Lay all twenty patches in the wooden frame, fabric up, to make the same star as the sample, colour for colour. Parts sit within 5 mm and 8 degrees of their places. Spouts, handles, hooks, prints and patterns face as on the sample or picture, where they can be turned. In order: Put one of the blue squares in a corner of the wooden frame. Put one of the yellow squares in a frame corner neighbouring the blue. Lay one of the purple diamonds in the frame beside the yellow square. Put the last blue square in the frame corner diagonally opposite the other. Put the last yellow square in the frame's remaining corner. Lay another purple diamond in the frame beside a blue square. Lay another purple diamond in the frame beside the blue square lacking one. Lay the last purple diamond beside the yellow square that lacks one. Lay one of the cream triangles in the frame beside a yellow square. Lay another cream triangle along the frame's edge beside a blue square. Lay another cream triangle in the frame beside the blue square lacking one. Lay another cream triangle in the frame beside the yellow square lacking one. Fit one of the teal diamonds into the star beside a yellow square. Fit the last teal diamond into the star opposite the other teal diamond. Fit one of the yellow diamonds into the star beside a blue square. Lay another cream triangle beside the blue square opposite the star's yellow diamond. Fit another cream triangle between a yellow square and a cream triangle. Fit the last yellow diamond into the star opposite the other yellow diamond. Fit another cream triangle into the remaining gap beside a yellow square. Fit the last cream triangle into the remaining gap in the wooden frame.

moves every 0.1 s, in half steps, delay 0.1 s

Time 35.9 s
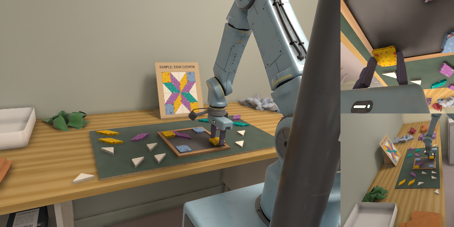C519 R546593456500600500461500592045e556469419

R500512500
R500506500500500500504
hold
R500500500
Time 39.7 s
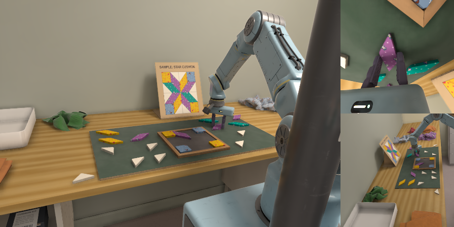C519 R555597501500600500409500542032e571493441

R500498500
R500492500500500500496
R499482498
R498472497
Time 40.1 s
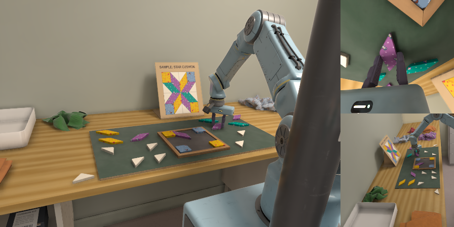C519 R555595500500600500409500542032e571492440

R494466492
R479466476
R462472456500498500500
R444484437
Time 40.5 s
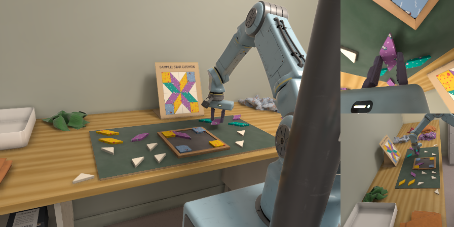C519 R552588497500600500409500541032e570487437

R435494424500496500500
R428502419
R433506423498496501500
R446512436
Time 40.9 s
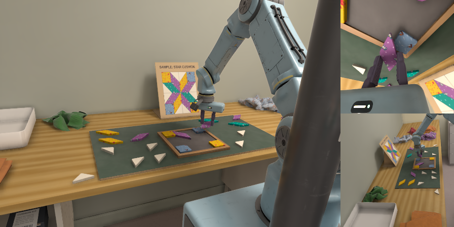C519 R538588480500600500408500539032e562478429

R462514456e478494491
R479516479e488504501
R491514492e494506505
R499510498e498506504
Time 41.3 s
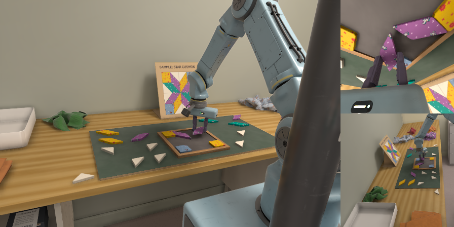C519 R530591472500600500408500538032e557477427

R500506500e500504503
Re500502503
hold
hold
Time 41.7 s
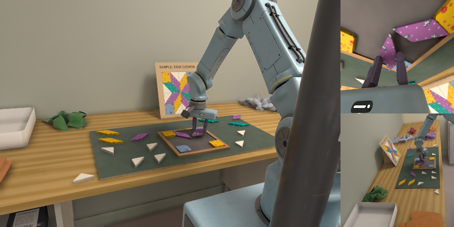C519 R530592472500600499408500538032e556477428

hold
R502502499
R502506499500498500500
R502514499
R500520500
R500516500
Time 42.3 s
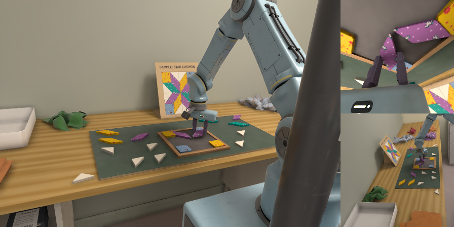C519 R531593472500600499407500537032e556478428

R500506500500500500510
R500502500500500500503
R500500500
R500492500
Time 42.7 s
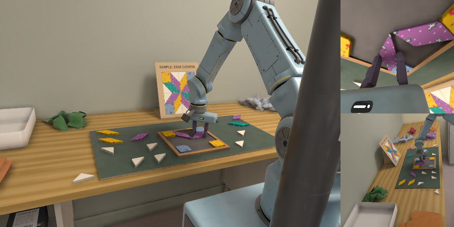C519 R531595472500600499407500537035e556479429

R500486500500500500503
R502478503
R507472510
R523472527502500499500
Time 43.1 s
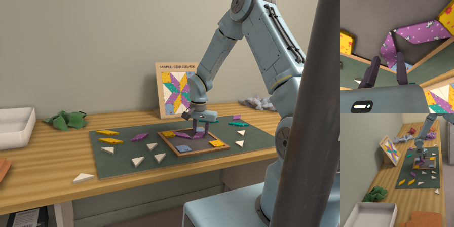C519 R531593472500600499407500537038e556478428

R542480548
R562490571503500498500
R574496587504498499500
R580500595504498499500
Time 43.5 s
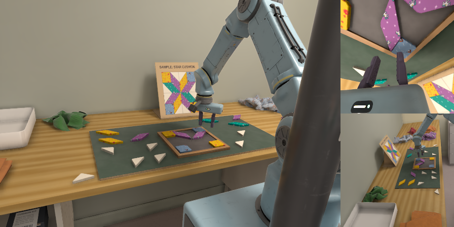C519 R540588482501600501407501537038e562479430

R584500597504498499500e551546537
R583500595504498499500e549552538
R587500597506500498500e545558539
R583502595
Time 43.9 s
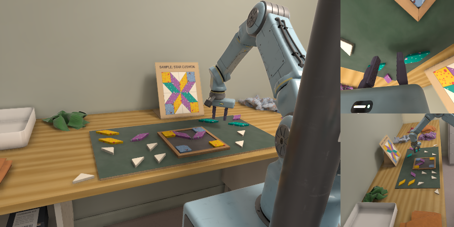C519 R558588503501600504407500536038e573489438

R583502595504498499500
R576504586506498498500
R568504579
R557510568503498498500
